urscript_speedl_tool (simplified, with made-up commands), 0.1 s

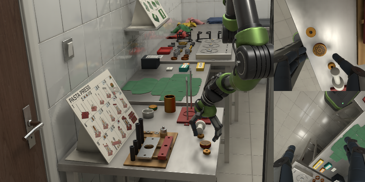R 548 412 2168, 0 100 0, -86 0 -51, 126, tips 0 -75 146, 12 74 147, -12 74 147. L 234 687 1425, 0 100 0, -82 0 57, 69, tips 0 44 145, 12 -43 146, -12 -43 146. Base. Camera 1522, -2 32 95, 100 7 0

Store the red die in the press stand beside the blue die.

right: speedl(in_tool([0.000, 0.000, 0.000, 0.00, 0.00, 0.00]), a=5)
right: rq_move(0)
right: set_thumb([0.000, 0.000, 0.000])
right: set_index([0.000, 0.000, 0.000])
right: set_middle([0.000, 0.000, 0.000])
left: speedl(in_tool([0.008, 0.011, 0.041, 0.00, 0.00, 0.00]), a=5)
left: rq_move(124)
left: set_thumb([0.000, -0.052, 0.000])
left: set_index([0.000, 0.039, 0.000])
left: set_middle([0.000, 0.043, 0.000])
set_base([0.000, 0.000, 0.00])
